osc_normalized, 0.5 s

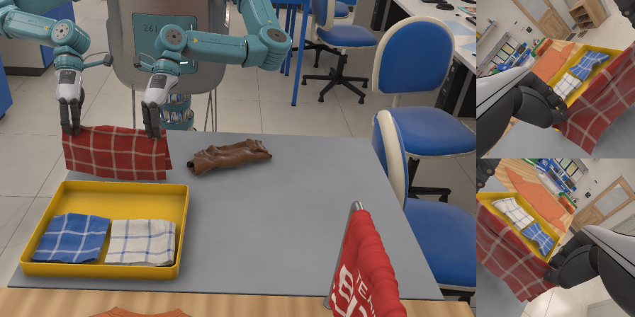R 609 -145 144, 20 0 -98, 97 11 20, 0, tips 14 34 125, 20 46 124, 4 49 126. L 610 41 145, 20 0 -98, -98 10 -20, 0, tips 15 -36 125, 23 -49 125, 3 -48 125. Base. Camera 1495 225 685, -83 2 -56, -1 100 5

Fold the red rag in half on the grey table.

[-0.062, -0.003, -0.121, 0.005, -0.294, 0.002, 1.00, 0.000, 0.000, 0.000, 0.000, 0.000, 0.000, 0.000, 0.000, 0.000, -0.060, 0.000, -0.118, 0.003, -0.298, -0.004, 0.99, 0.000, 0.000, 0.000, 0.000, 0.000, 0.000, 0.000, 0.000, 0.000, 0.000, 0.000, 0.000]
